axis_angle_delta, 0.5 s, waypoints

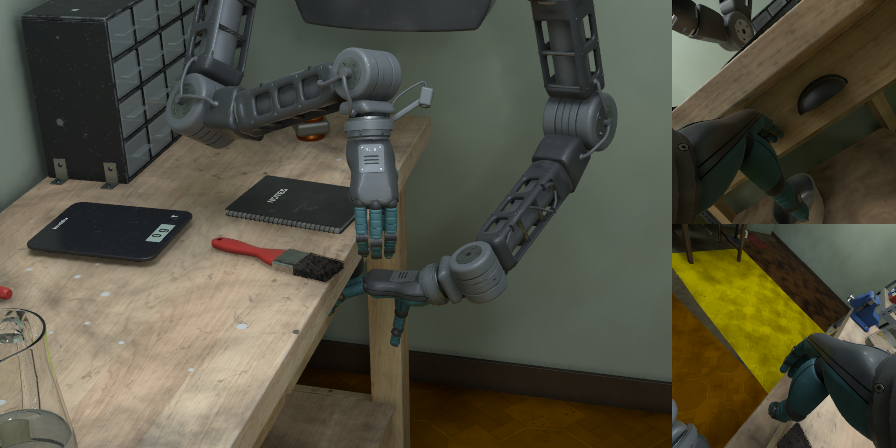R 445 92 964, -19 -6 -98, 94 29 -20, 47, tips 15 16 124, 21 78 125, 4 78 125, -12 78 121. L 286 11 722, 2 -49 -87, -2 87 -49, 96, tips 15 12 123, 21 -104 124, 4 -104 126, -13 -107 122. Camera 1731 455 1637, -85 -29 -44, -30 95 -4

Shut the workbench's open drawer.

right position: 0.0 -0.1 0.0; rotation: -0.60 0.28 -0.75 0.6; thumb: -0.1 -0.1 0.0; index: 0.0 0.0 0.0; middle: -0.1 0.1 -0.1; ring: 0.0 -0.1 0.0
left position: -0.3 8.8 1.2; rotation: 0.96 0.04 -0.28 0.7; thumb: 0.0 0.0 0.0; index: 0.0 -0.3 0.0; middle: 0.0 -0.3 -0.1; ring: 0.0 0.0 0.0
